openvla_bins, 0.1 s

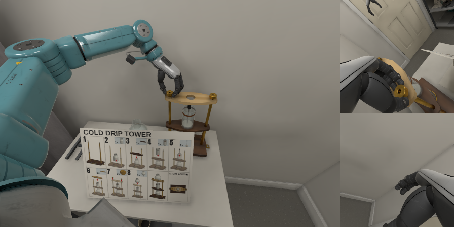R 706 117 249, 0 74 67, 55 -56 62, 86, tips 15 -4 124, 24 97 126, 6 97 125. L -2 -84 559, 0 74 67, -95 -20 23, 22, tips 15 -28 124, 24 -66 125, 6 -65 125. Base. Head 33 42. Camera 651, 0 -74 -67

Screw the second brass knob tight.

128 128 128 128 128 128 229 128 128 128 128 128 128 128 128 128 128 128 128 128 99 103 65 128 128 128 128 127 128 128 128 128 128 128 128 128 128
